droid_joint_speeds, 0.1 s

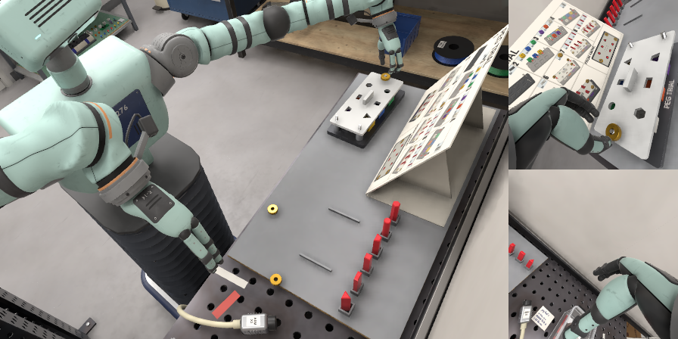R joints 131 60 -90 94 -113 93 -146, 527 -110 401, 0 0 -100, 100 0 0, 81, tips 13 -10 103, 18 89 104, 3 89 105. L joints 25 76 10 42 127 -102 -38, 417 678 113, 0 0 -100, -88 47 0, 33, tips 12 -16 105, 18 -62 105, 3 -62 105. Torso joints 255. Base. Camera 823 -190 866, -51 38 -78, 75 64 -18

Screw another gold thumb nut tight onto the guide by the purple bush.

[0.00, 0.00, 0.00, 0.00, 0.00, 0.00, 0.00, 0.00, 0.000, 0.000, 0.000, 0.000, 0.000, 0.000, 0.000, 0.000, 0.000, -0.28, 0.00, 0.11, 0.35, 0.06, 0.11, 0.10, 0.58, 0.000, 0.000, 0.000, 0.000, 0.000, 0.000, 0.000, 0.000, 0.000, 0.000, 0.000, 0.000, 0.00]
